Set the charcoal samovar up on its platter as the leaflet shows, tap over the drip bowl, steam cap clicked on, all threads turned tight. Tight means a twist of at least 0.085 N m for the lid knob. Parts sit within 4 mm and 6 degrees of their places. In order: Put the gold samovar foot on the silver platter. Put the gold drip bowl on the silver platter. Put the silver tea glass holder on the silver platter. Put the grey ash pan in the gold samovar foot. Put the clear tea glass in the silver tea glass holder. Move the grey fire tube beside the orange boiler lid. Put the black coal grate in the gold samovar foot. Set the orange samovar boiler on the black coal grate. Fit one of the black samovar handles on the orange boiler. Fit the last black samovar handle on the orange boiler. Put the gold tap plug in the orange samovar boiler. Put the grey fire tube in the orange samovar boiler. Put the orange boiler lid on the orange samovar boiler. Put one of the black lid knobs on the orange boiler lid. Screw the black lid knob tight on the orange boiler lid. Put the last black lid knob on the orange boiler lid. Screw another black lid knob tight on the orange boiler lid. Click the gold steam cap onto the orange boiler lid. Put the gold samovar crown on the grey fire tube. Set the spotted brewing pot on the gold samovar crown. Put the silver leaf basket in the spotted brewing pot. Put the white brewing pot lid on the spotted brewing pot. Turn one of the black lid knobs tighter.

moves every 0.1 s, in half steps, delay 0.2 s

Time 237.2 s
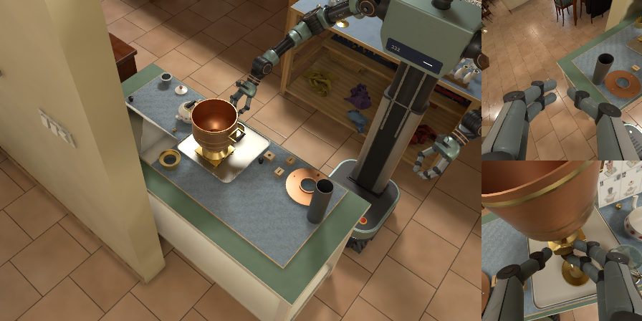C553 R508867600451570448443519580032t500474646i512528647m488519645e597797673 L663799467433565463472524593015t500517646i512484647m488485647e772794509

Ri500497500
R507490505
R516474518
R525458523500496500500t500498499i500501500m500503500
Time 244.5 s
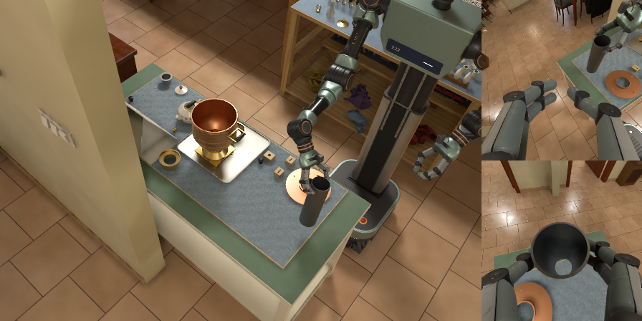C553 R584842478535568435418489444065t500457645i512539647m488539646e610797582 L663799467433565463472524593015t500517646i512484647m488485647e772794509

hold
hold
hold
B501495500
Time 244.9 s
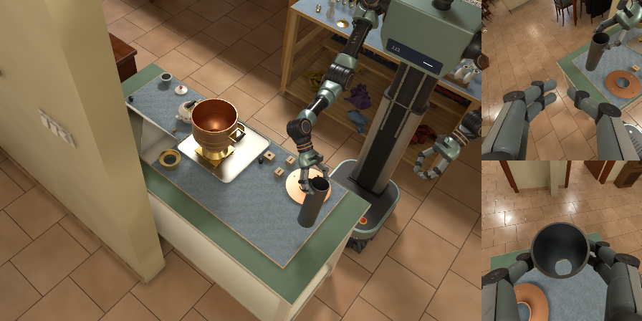C553 R584841478534568435418488444065t500457645i512539647m488539646e610796581 L663799467433565463472524593015t500517646i512484647m488485647e772794509

B502487500
B503477500
R491496511 B504468500
B506460500
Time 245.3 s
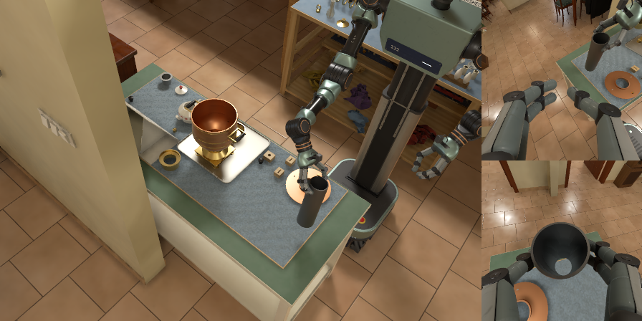C553 R582841479534568435418488444065t500457645i512539647m488539647e608796582 L662800468433565463472524593015t500517646i512484647m488485647e770794511

B507454500
B507446500
B508441501
B508438501
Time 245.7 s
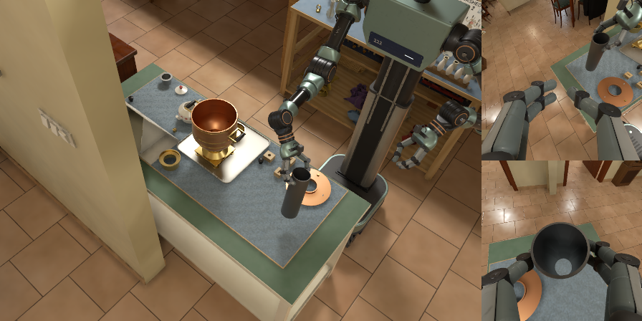C553 R562841492534568435418488444065t500457645i512539647m488539647e588796595 L642799481433565463472524593015t500517646i512484647m488485647e750794523

B509434500
B509433500
B510431500
B509434500
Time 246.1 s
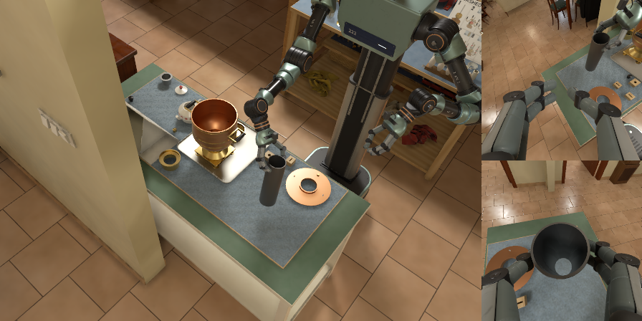C553 R538841508534568435418488444065t500457645i512539647m488539647e564796611 L618799497433565463472524593015t500517646i512484647m488485647e726794539

B509435500
B508438501
B507442501
B507449500
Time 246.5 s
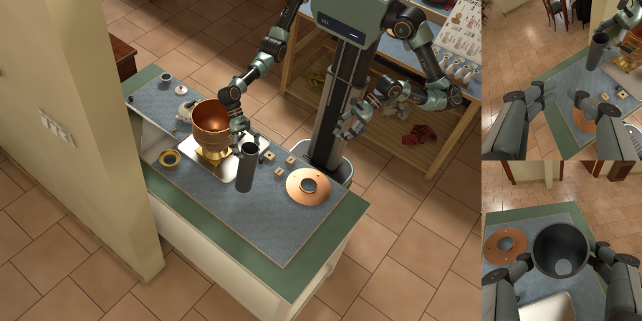C553 R514841523534568435418488444065t500457645i512539647m488539647e540796626 L594799512434565463472524593015t500517646i512484647m488485647e703794555

B506456500
B505464500
B504471500
B503480500
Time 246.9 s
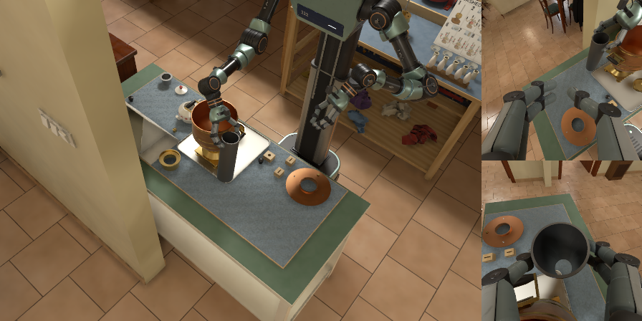C553 R497841535535568435418488444065t500457645i512539647m488539647e523796637 L576799524434565463472525593015t500517646i512484647m488485647e686794566

B501490500
hold
hold
hold
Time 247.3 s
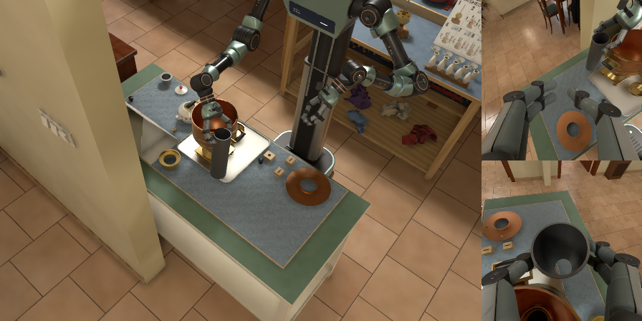C553 R492841538535568435418488444065t500457645i512539647m488539647e519796640 L572799527434565463472525593015t500517646i512484647m488485647e681794569

hold
hold
hold
hold
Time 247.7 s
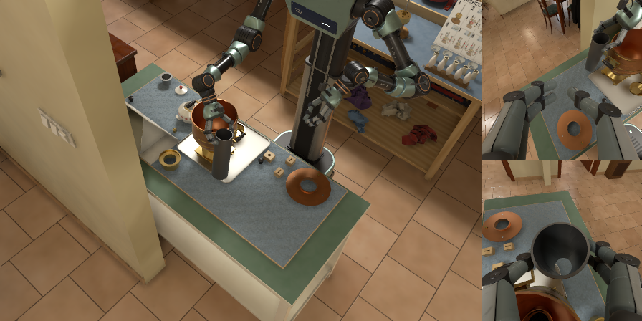C553 R493841537534568435418488444065t500457645i512539647m488539647e519796640 L573799526433565463472524593015t500517646i512484647m488485647e682794569

hold
hold
R502466502
R502434500
